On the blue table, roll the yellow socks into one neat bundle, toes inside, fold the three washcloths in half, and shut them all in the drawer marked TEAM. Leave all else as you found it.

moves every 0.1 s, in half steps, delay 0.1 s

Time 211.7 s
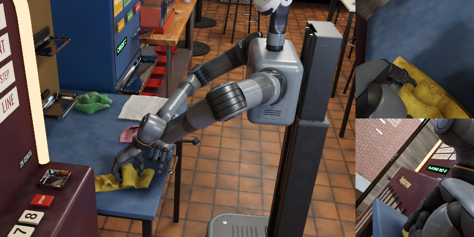C529 R486725561472575440470434432000t524543581i523547624m506544575r487540567e526687691 L463727562515599499599484499044t517484624i526423625m506423625r485423621e532626505

L498500500i500505500m500505500r500505500
L498500500t500496500i500505500m500505500
L498500500t500495500i500505500m500505500r500504500
L498500500t500495500i500505500m500505500r500504500
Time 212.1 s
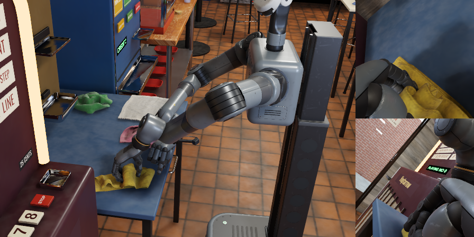C529 R486725561472575440470434432000t524543581i523547624m506544575r487540567e526687691 L462727562515599499599485499034t517479624i526429625m506429625r485428621e532626505

L498500500t500495500i500505500m500505500r500504500
L498500500t500495500i500505500m500505500r500504500
L498500500t500495500i500505500m500505500r500504500
L498500500t500495500i500505500m500505500r500504500
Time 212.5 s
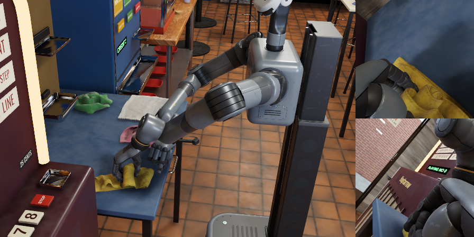C529 R486725561472575440470434432000t524543581i523547624m506544575r487540567e526687691 L462727562515599499599485499024t517474624i525434625m506434625r486433621e531626505

L498500498t500494500i499505500m500505500r500504500
L498500498t500494500i499506500m500505500r500504500
L498500500t500494500i499506500m500506500r500504500
L496500501t500493500i499506500m500506500r500504500
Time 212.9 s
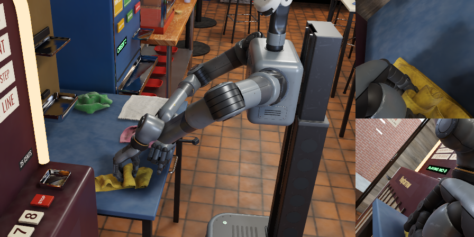C529 R486725561472575440470434432000t524543581i523547624m506544575r487540567e526687691 L461728562515599500599485499011t517468624i525440625m506440625r486438621e531626505

Lt500492499i499507499m500506499r500504500
Li499508499m500507499r500504500
Lt501496499i499509499m500507499r500504500
Li500504499m500507499r500505500
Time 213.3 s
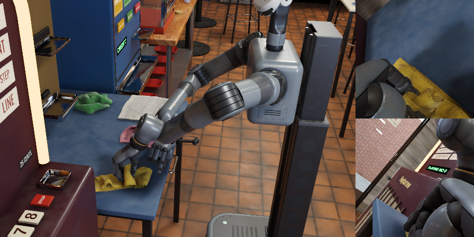C529 R486725561472575440470434432000t524543581i523547624m506544575r487540567e526687691 L461728562516599500599484499007t516467625i524443626m506444626r486442621e531626506

Lt501490498i499506498m500503498r501507500
Lt501484496i499507497m500504497r501508500
Lt502479494i499508497m500505497
Lt502479494i499508497
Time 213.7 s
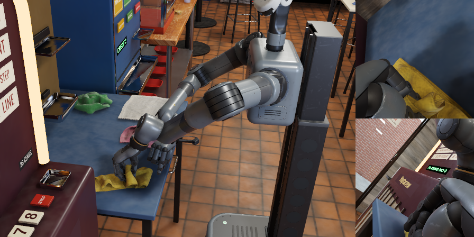C529 R486725561472575440470434432000t524543581i523547624m506544575r487540567e526687691 L461728562515599499599485499006t516470626i524448625m506446626r487449621e531626506

hold
hold
Lt502479494
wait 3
Li499508497
hold
hold
L500496500499500496500
L500492500500500490500
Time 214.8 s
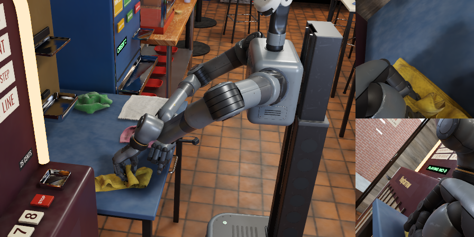C529 R486725561472575440470434432000t524543581i523547624m506544575r487540567e526687691 L461728562516599499599484499005t516469625i524448625m506446626r487452621e531626506

L498488500500500486500
L500486500501500482500
L502484502500500478500e488492512
L502484502500500474500e482490517
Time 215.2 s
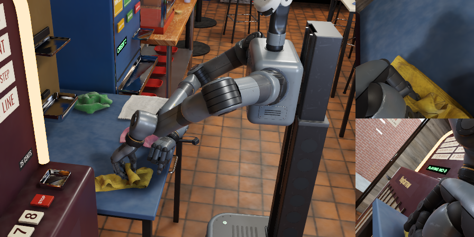C529 R486725561472575440470434432000t524543581i523547624m506544575r487540567e526687691 L461724561530595499595470499005t515469625i524448625m506446626r487452621e529623508

L504488501500500472500
L504490501500498474500
L508494501500498474500
L510496500500500474500
